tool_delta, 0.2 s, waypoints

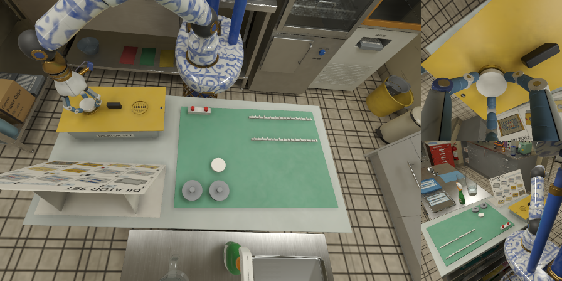R -423 631 429, 0 100 0, 48 0 -88, 52, tips 0 -34 146, 29 17 146, -30 17 146. Base. Camera 732, 7 91 42, 100 -8 0

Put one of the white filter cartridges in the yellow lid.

R499500503500500500485t500508498i491494497m508495498 B500500500
